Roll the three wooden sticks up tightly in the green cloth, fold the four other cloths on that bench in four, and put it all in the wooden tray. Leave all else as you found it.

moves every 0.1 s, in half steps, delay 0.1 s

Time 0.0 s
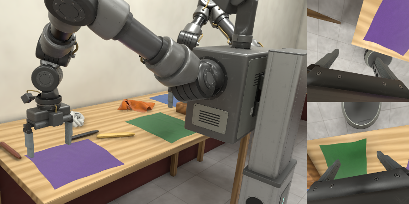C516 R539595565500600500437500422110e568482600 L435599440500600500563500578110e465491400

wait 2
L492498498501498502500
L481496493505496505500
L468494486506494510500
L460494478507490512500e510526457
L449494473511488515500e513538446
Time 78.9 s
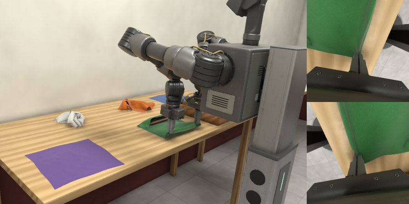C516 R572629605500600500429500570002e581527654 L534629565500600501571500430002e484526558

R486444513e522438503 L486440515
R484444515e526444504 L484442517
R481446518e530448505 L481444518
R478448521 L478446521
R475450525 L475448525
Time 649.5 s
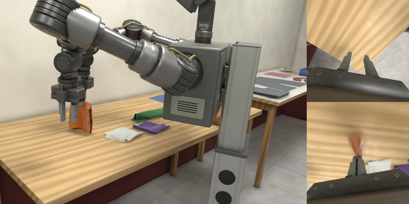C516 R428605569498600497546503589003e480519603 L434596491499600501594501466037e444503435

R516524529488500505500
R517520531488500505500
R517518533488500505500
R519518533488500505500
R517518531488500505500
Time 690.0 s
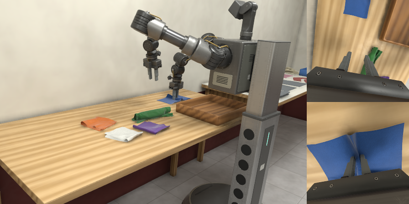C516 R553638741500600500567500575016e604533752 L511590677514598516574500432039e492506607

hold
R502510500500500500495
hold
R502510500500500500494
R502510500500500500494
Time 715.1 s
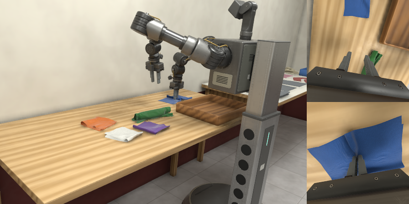C516 R554637741500600500567500574005e606538756 L515595680514598515573500432039e492508613

R500498500
hold
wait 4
R500498500
R500496500
R500490498
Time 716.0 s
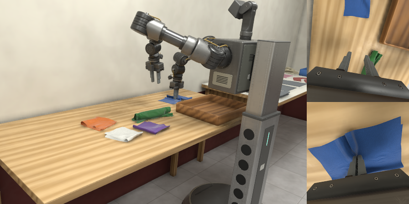C516 R554637741500600500567500574003e606537756 L515595680514598515573500432039e492508613

R502486500
R502482500
R502482500
R500480500
R500480500
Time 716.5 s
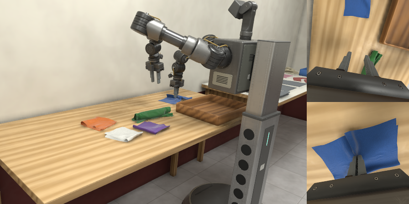C516 R555633741500600500567500574003e607535756 L515595680514598515573500432039e492508613

R500480500e499478496
R500482500e499478496
R500484500e500486498
R500488500
R500492500
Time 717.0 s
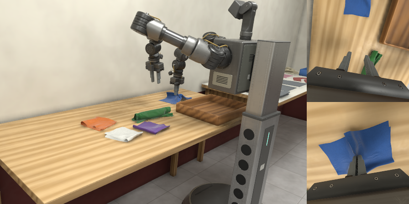C516 R554629741500600500567500575003e607530756 L515595680514598515573500432039e492508613

hold
R500498500
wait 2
R500496500
R500492500
R502484500
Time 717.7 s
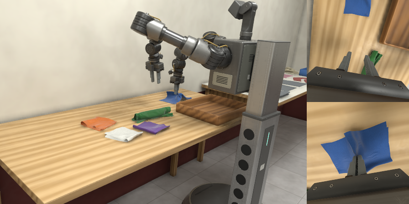C516 R554627741500600500567500574003e607529756 L515595680514598515573500432039e492508613

R502478500
R500470500
R500466498
R500466500
R500466500
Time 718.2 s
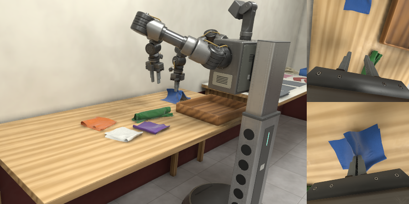C516 R554621741500600500567500574003e608526756 L515595680514598515573500432039e492508613

R500466500
R500466498
R500466500
R500466500
R500466500
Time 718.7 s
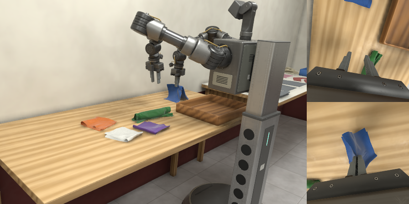C516 R554613741500600500567500574003e610520756 L515595680514598515573500432039e492508613

R500464500
R502466500
R502466500
R500468500
R500470500
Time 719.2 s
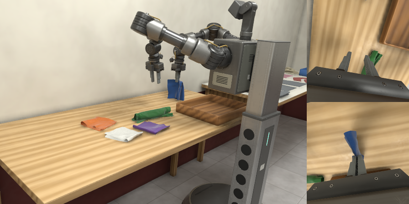C516 R554604741500600500567500574003e611514755 L515595680514598515573500432039e492508613

R500474500
R500480500
R500488500
R500492500
hold
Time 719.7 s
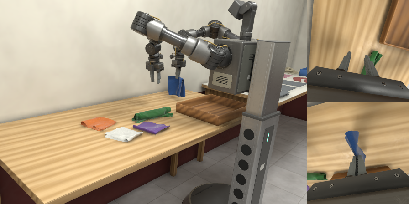C516 R554598741500600500567500574003e612510754 L515595680514598515573500432039e492508613

hold
hold
hold
hold
hold
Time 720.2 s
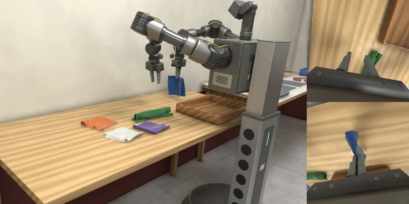C516 R554598741500600500567500574003e612510754 L515595680514598515573500432039e492508613

hold
hold
hold
hold
hold
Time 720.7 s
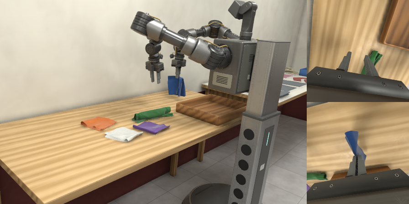C516 R554598741500600500567500574003e612510754 L515595680514598515573500432039e492508613

hold
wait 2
R502496499
R505490495
R508480492
R513472489
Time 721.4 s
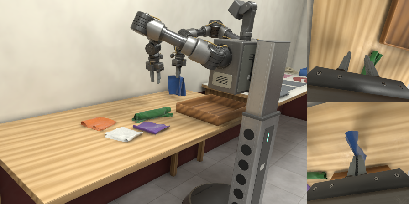C516 R555597741500600500567500574003e612510755 L515595680514598515573500432039e492508613

R516466485e514462493
R519462482e515450487
R519458480
R522460479
R522462477498502500500
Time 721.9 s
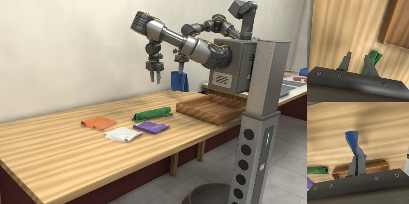C516 R560587736500600500567500574003e617499753 L515595680514598515573500432039e492508613

R523468475499504498500
R522472470500506498500
R523478464500508500500
R524482461500510500500
R525488459500510500500
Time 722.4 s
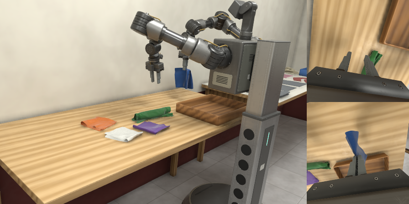C516 R565581729500600500570500571003e620495753 L515595680514598515573500432039e492508613

R525494459500512500500e505480489
R525496457500512500500e506474483
R523498456498512500500e504478484
R523498456498512500500e500490492
R522496460500512500500
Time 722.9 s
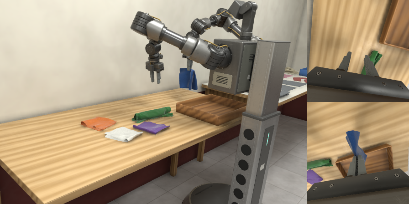C516 R571579718500600500577500564003e621491750 L515595680514598515573500432039e492508613

R521498464500510500500
R517498471500508500500
R514498477498506500500
R508498483498504500500
R507500489
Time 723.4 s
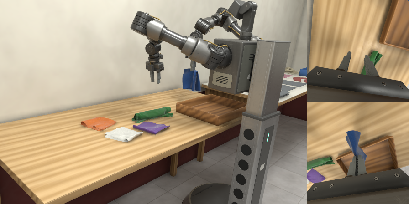C516 R575579711500600500582500558003e621490749 L515595680514598515573500432039e492508613

R503500495500502500500
hold
hold
hold
hold
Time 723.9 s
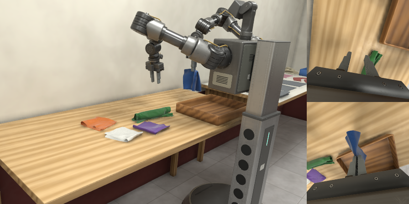C516 R576579710500600500582500557003e620490749 L515595680514598515573500432039e492508613

hold
B497500502
B488500506
B475500512
B462499519
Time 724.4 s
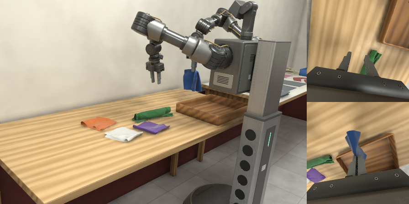C516 R577579707500600499582500558003e621490747 L516596677514598515574499433039e494508610

R506494491502500500500 B452499525
L506496491 B444499528
B439498530
B437498532
R500500500 B438498530
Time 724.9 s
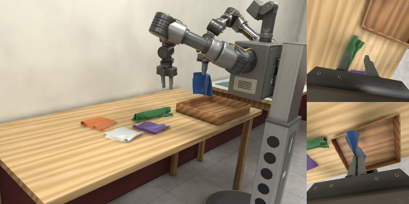C516 R592579676500600500575500567003e632490721 L536596639512598517581500442039e521508569

B442499527
B450499524
B459499520
B471499515
R497502505 B483500508
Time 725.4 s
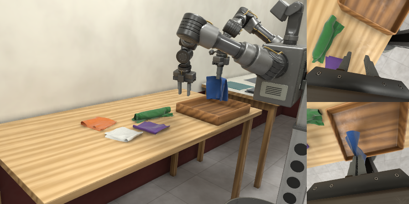C516 R606578654500600500569500573003e641490704 L554595613510598518586500449039e542508545

L495502505
hold
L497502505
hold
hold
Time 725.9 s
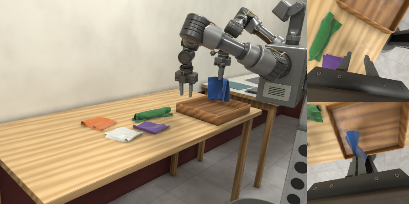C516 R607579653500600500568500573003e643490701 L555596612511598518586500449039e547508540

hold
hold
hold
hold
hold
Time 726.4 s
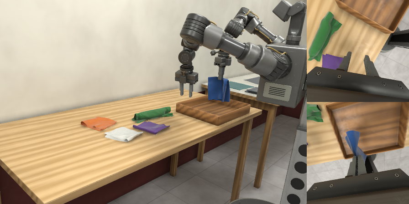C516 R608579653500600500568500573003e643490701 L555596612511598518586500449039e547508540

hold
hold
hold
hold
hold
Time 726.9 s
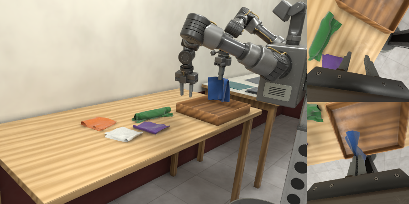C516 R608579653500600500568500573003e643490701 L555595612511598518586500449039e547508540

hold
hold
hold
hold
hold
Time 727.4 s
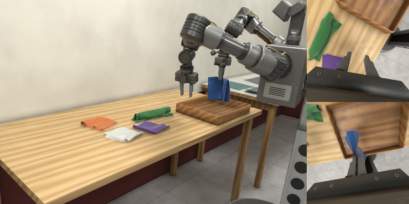C516 R608579653500600500568500573003e643490701 L555595612511598518586500449039e547508540

R500504500
R500510500
R500520502
R499528504
R499538504
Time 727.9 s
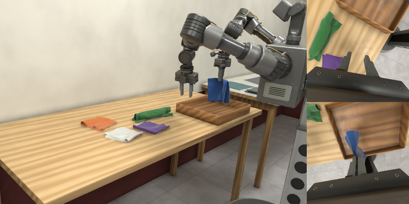C516 R608581653500600500568500573003e642491701 L555595612511598518586500449039e547508540

R499542504
R500544502
R499544504500500502500
R502544507
R506540510
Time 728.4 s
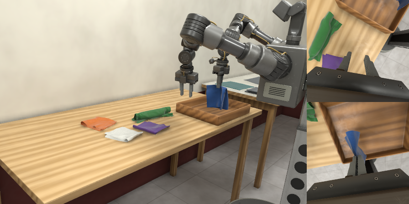C516 R607592654500600500568500573003e638498702 L555595611511598518586500449039e547508540

R511538513497500503500
R515536516497500505500
R520534519495500505500
R521530522493500504500
R523526524492500506500e524518543
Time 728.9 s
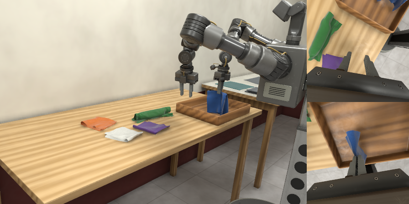C516 R611602658497600497568504573003e638506708 L555595612511598518586500449039e547508540

R526522527492500506500
R526518527492500508500
R526518527492500506500
R526516527492500506500
R526516529494500507500
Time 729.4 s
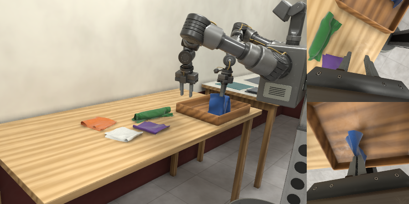C516 R617607665491599490568513572003e646511720 L555595612511598518586500449039e547508540

R528516529494500507500
R528516527495500505500
R528516527495500503500
R528514529495500503500
R526512529497500503500
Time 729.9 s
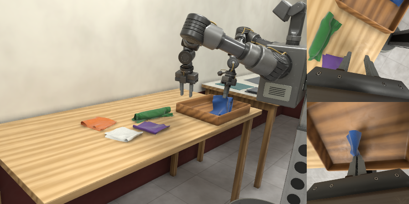C516 R624611672486598485567520572003e655517731 L555595612511598518586500449039e547508540

R525512525497500503500
R520512519497500503500
R515508516497500503500
R509506513
R506504508
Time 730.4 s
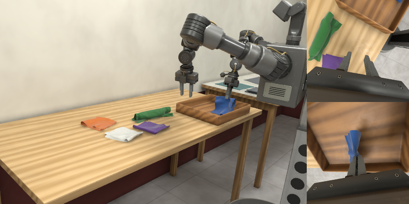C516 R629614677483597483566524571003e665522739 L555595612511598518586500449039e547508540

hold
hold
hold
R503500503
R507502506498500501500
R512506511497500503500
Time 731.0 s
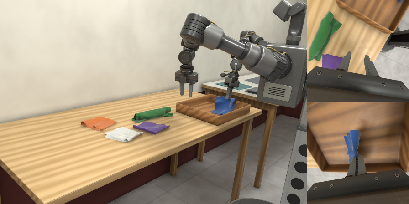C516 R629614678483597483566524571003e667523740 L555595612511598518586500449039e547508540

R515510514497502503500
R520514519495500503500e540514520
R521514522495500505500
R521516524495500505500
R521518524495500505500
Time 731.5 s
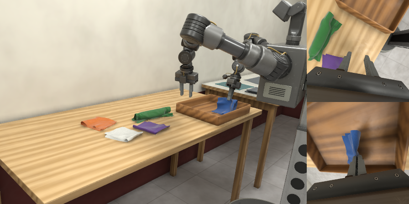C516 R634618683480596479565529570003e678527746 L555595612511598518586500449039e547508540

R521520524
R521520522497500505500
R520522519495500505500
R520524519495500505500
R520524521495500505500
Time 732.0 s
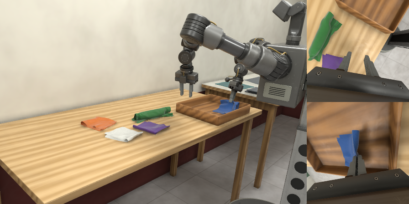C516 R639622688477594475564534569003e689533750 L555595612511598518586500449039e547508540

R518524519
R518524519495500505500
R518524519
R518522519495502505500
R517520516
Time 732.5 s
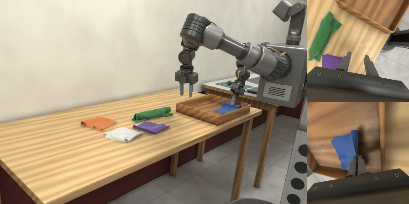C516 R644629693473592472563539567003e702541752 L555595612511598518586500449039e547508540

R513518514497500503500
R510514511497500503500
R506508508
R505504505
R502502500
